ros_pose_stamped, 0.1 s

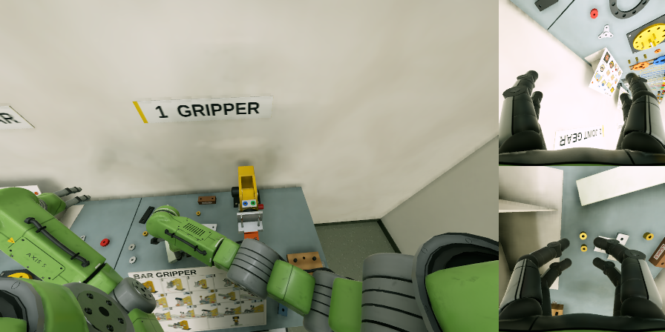R 340 235 895, 0 -1 -100, 99 17 0, 35, tips 18 -25 146, 18 26 147, -18 26 147, -18 -25 146. L 402 578 1155, 42 49 -77, -76 65 0, 126, tips 18 74 147, 18 -74 147, -18 -74 147, -18 74 147. Base. Camera 110 -4 1646, 65 -6 -75, -9 -100 0
right_pose: {position: {x: 0.3404, y: 0.2355, z: 0.8947}, orientation: {x: 0.645, y: 0.764, z: -0.004, w: 0.002}}
right_gripper: {position: 0.0349}
right_thumb: {thumb_x: 0.0184, thumb_y: -0.0254, thumb_z: 0.1463}
right_index: {index_x: 0.0184, index_y: 0.0255, index_z: 0.1466}
right_middle: {middle_x: -0.0184, middle_y: 0.0258, middle_z: 0.1467}
right_ring: {ring_x: -0.0184, ring_y: -0.0254, ring_z: 0.1464}
left_pose: {position: {x: 0.4022, y: 0.5783, z: 1.1554}, orientation: {x: -0.395, y: 0.853, z: 0.142, w: 0.311}}
left_gripper: {position: 0.1261}
left_thumb: {thumb_x: 0.0184, thumb_y: 0.0739, thumb_z: 0.1466}
left_index: {index_x: 0.0184, index_y: -0.0740, index_z: 0.1466}
left_middle: {middle_x: -0.0184, middle_y: -0.0741, middle_z: 0.1466}
left_ring: {ring_x: -0.0184, ring_y: 0.0740, ring_z: 0.1466}
base: {forward: 0.0000, left: 0.0000, turn_left: 0.000}

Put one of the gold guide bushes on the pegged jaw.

right_pose: {position: {x: 0.3403, y: 0.2358, z: 0.8670}, orientation: {x: 0.645, y: 0.764, z: -0.002, w: 0.001}}
right_gripper: {position: 0.0353}
right_thumb: {thumb_x: 0.0184, thumb_y: -0.0256, thumb_z: 0.1463}
right_index: {index_x: 0.0184, index_y: 0.0258, index_z: 0.1467}
right_middle: {middle_x: -0.0184, middle_y: 0.0261, middle_z: 0.1468}
right_ring: {ring_x: -0.0184, ring_y: -0.0257, ring_z: 0.1465}
left_pose: {position: {x: 0.4022, y: 0.5784, z: 1.1548}, orientation: {x: -0.395, y: 0.853, z: 0.141, w: 0.312}}
left_thumb: {thumb_x: 0.0184, thumb_y: 0.0740, thumb_z: 0.1466}
left_index: {index_x: 0.0184, index_y: -0.0741, index_z: 0.1465}
left_ring: {ring_x: -0.0184, ring_y: 0.0741, ring_z: 0.1465}
base: {forward: -0.0002, left: -0.0001, turn_left: 0.000}
